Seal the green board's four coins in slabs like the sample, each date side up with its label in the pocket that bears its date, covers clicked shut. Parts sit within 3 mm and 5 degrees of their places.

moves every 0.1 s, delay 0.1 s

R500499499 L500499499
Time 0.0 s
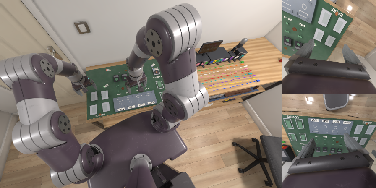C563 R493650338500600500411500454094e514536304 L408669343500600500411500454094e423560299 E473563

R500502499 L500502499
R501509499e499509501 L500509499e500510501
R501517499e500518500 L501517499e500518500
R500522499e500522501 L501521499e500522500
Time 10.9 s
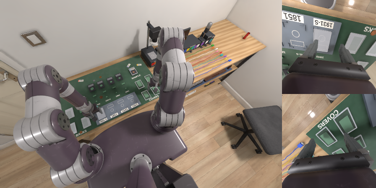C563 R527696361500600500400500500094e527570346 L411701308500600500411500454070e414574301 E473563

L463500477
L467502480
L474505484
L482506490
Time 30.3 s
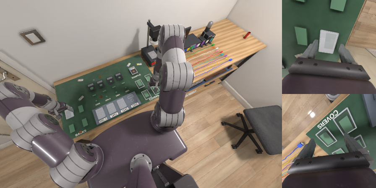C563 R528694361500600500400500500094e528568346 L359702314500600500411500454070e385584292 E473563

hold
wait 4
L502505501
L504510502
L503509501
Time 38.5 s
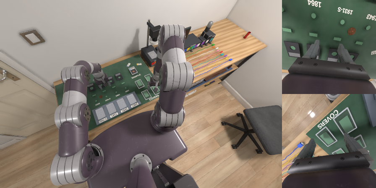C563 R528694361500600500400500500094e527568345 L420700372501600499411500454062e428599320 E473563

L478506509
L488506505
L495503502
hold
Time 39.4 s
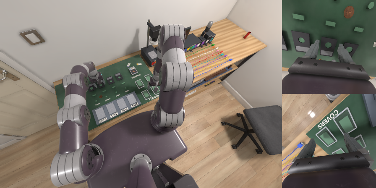C563 R528694361500600500400500500094e527568345 L411703376500600500411500454062e425606320 E473563

hold
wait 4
L501504499
L502509499
L501509499
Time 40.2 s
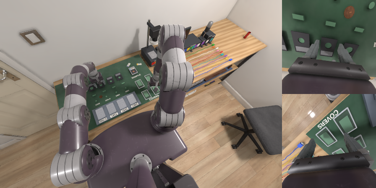C563 R528694361500600500400500500094e527568346 L412704376500600500411500454062e425609320 E473563

L500505499
hold
hold
L499499498500500500489
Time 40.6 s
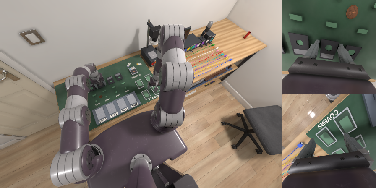C563 R528694361500600500400500500094e527568345 L412707376500600500411500454062e425610320 E473563

hold
hold
hold
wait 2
L500495499
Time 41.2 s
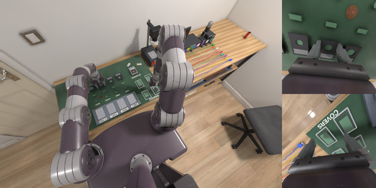C563 R528694361500600500400500500094e527568345 L412707376500600500411500454053e425610320 E473563

L502490498
L508486494
L517484490
L529484483
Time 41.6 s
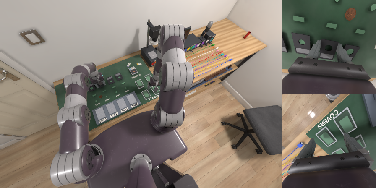C563 R528694361500600500400500500094e528568345 L414702374500600500411500454053e427601320 E473563

L540487478
L547492474
L551497472
L553499471
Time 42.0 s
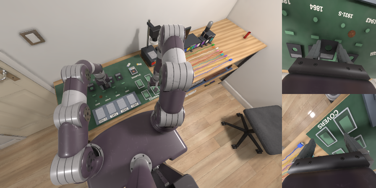C563 R528694361500600500400500500094e527568346 L433698365499600500411500454053e439587319 E473563

L554500470
L553500471
L553500471
L553502471
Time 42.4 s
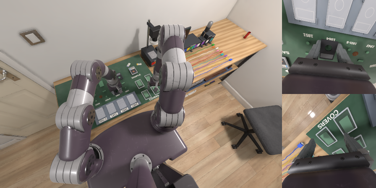C563 R527694361500600500400500500094e527568346 L456698353499600500411499454053e454581315 E473563

L551504472
L543505477
L534506481
L522507488
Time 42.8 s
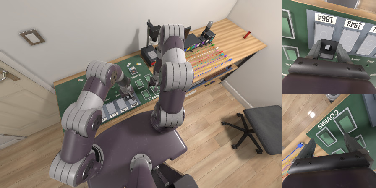C563 R527694361500600500400500500094e527568346 L476700342499600500411499454053e468580311 E473563

L512506492
L506503496
hold
L500500499
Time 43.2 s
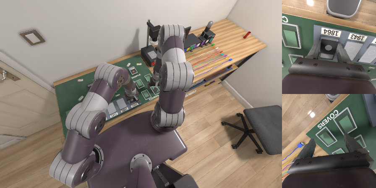C563 R527694361500600500400500500094e527568346 L481702339500600500411499454053e470582311 E473563

hold
hold
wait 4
L499502499
L499505499
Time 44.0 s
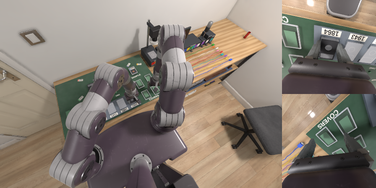C563 R527694361500600500400500500094e527568346 L481702339500600500411500454053e470582311 E473563

L499505499
L500502499
L500500499
L500500499501500500504
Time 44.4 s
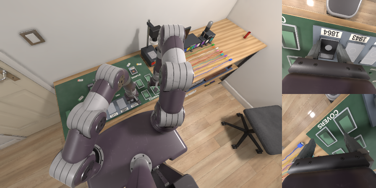C563 R527694361500600500400500500094e527568346 L481704339500600500411500454053e470584312 E473563

hold
hold
hold
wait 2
L499495499
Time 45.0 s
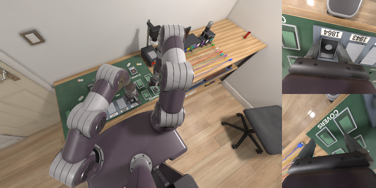C563 R527694361500600500400500500094e527568346 L481705339500600500411500454057e471584312 E473563

L498490499
L491486502
L480485505500500500506
L467489510
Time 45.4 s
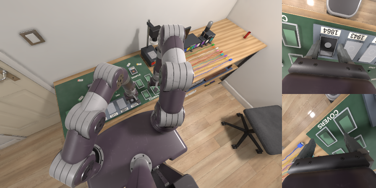C563 R527694361500600500400500500094e527568346 L477699341500600500411500454058e467579311 E473563

L456494514
L448497517
L443499518
L441499518
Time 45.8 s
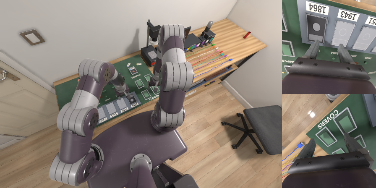C563 R527694361500600500400500500094e527568346 L455698348500600500411500454063e451579315 E473563

L440499518
L440499519
L440499520
L440499519
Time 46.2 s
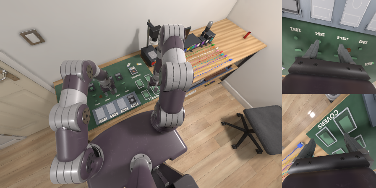C563 R528694361500600500400500500094e527568346 L429698357501600500411501454063e434584317 E473563

L441500519
L441502519
L443504518
L451506515
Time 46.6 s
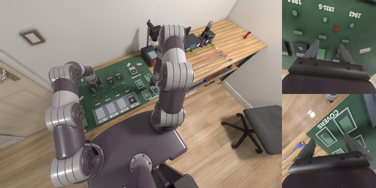C563 R528694361500600500400500500094e527568346 L407699365501600500411500454063e419595317 E473563

L463506511
L476506507
L486506504
L494503502
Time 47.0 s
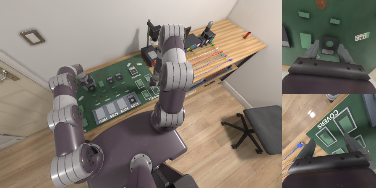C563 R528694361500600500400500500094e528568345 L392702369501600500411500454063e414606316 E473563

hold
hold
hold
hold
hold
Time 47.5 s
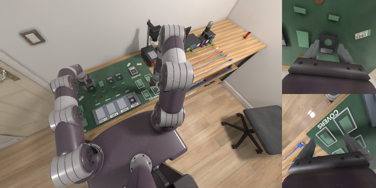C563 R528694361500600500400500500094e527568346 L391702370500600500411500454063e413606316 E473563

hold
L501505499
L502510499
L502510499
L501506499
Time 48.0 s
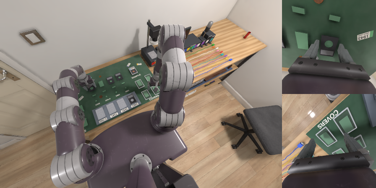C563 R528694361500600500400500500094e527568346 L392706370500600500411500454063e414610316 E473563

hold
hold
L500499498500500500488
hold
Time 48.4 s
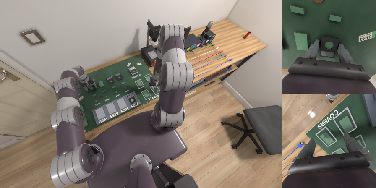C563 R528694361500600500400500500094e527568346 L392707370500600500411500454052e414611316 E473563

hold
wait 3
L500495499
L501490498
L507486492
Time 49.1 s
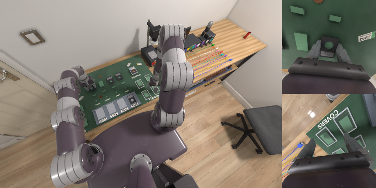C563 R528694361500600500400500500094e528568345 L392705370500600500411500454053e414608316 E473563

L515485484
L525484475
L534486466
L540492459
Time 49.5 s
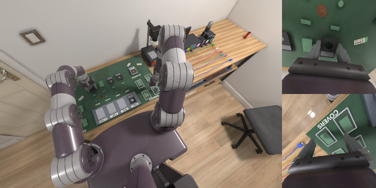C563 R528694361500600500400500500094e528568345 L401699362500600501411500454053e418589315 E473563

L544497455
L545499454
L545500454
L546502454
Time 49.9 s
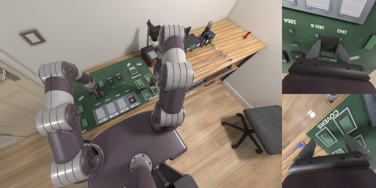C563 R528694361500600500400500500094e527568346 L422698340499600501411500454053e428577312 E473563

L544505456
L537506462
L528506471
L519507480
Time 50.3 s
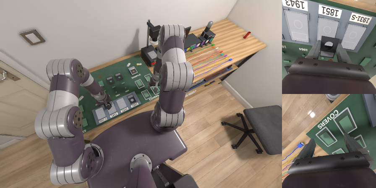C563 R527694361500600500400500500094e527568346 L438700324500600500411500454053e439574311 E473563

L511506488
L505504494
L501501497
hold
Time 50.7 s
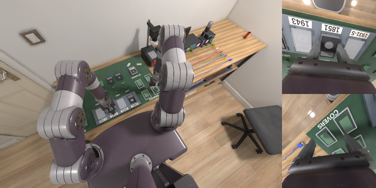C563 R527694361500600500400500500094e527568346 L441702321500600500411500454053e442576311 E473563

hold
hold
hold
hold
L499500499
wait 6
L500502499
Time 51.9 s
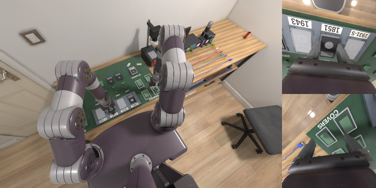C563 R527694361500600500400500500094e527568346 L441703321500600500411500454053e441576311 E473563

L501504499
L501503499
L500502499
hold
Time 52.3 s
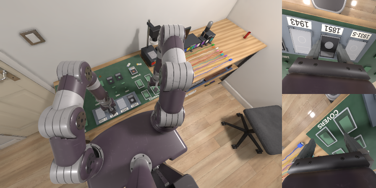C563 R527694361500600500400500500094e527568346 L441704321500600500411500454053e442577312 E473563

L499500498500500500504
hold
hold
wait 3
R492500502500499500500 L500495499
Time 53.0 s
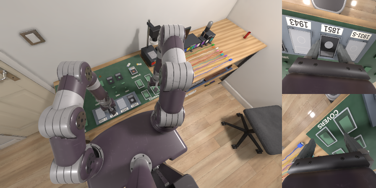C563 R527694361500600500400500500094e527568346 L441704321500600500411500454057e442578312 E473563

R482501507500497500469 L498490498
R471502512500495500500 L492487494500498500500
R461503517500493500500 L484485490500496500500
R454504520500492500500 L474484484500494500500
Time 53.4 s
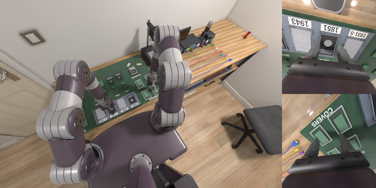C563 R516695367500600499400500493063e518571348 L438699319500600500413500451057e438572309 E473563

R450504522501491500500 L465484479500493500500
R448504523501491501500 L458487475500491500500
R448504523500491501500 L455491472499490500500
R448503523500491501500 L454495472499490501500
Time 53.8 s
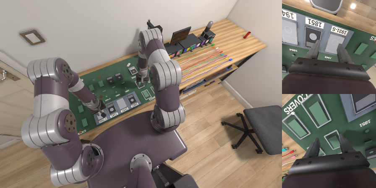C563 R497697376501600500402500481063e504577349 L423694310500600500419500442057e423567302 E473563

R448501523501491501500 L453498473499489501500
R448499523501491501500 L452498473499489501500
R448499523500491501500 L452498473500489501500
R449502523500491501500 L453498473500489501500
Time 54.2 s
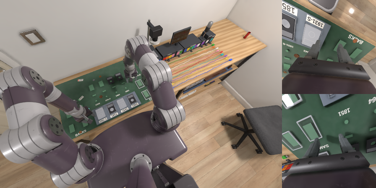C563 R471698389501600499406501466063e492587350 L401694297500600500431500428057e406567290 E473563

R452505523501491501500 L454498475499490501500
R459506519501492501500 L461498478499492500500
R469505514501494501500 L470497484500494500500
R480506510501496501500 L480498489500496501500
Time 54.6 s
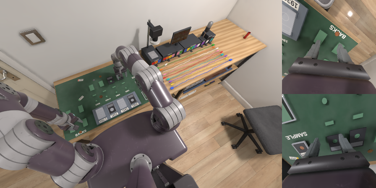C563 R455700396501600500410501456063e484602350 L386694287500600500440500420057e393567280 E473563

R489506506 L488498494500497501500
R496503502500499501500 L495498497
Le491499506
R501499500 Le491499507
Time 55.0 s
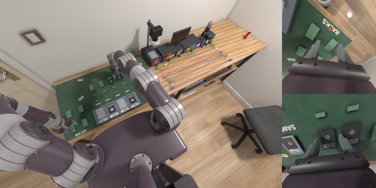C563 R450702399501600500411500454063e483608350 L381693285500600500443499418057e392567278 E473563

Le491499507
Le491499507
Le491499507
L502499500
R502499500 L502499501
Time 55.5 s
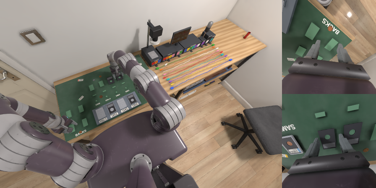C563 R450702399500600500411500454063e483608350 L381693285499600500442499418057e392567278 E473563

Le491498508
Le491498507
Le491498507
Le491498507
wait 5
R503504500
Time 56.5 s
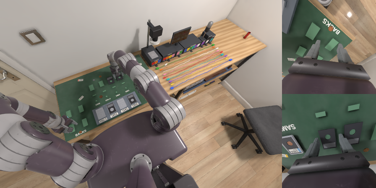C563 R450703399500600500411500454063e483608350 L381693286500600500442499418057e392567279 E473563

R504508501500501501500
R503508501
R502505500
R501502499
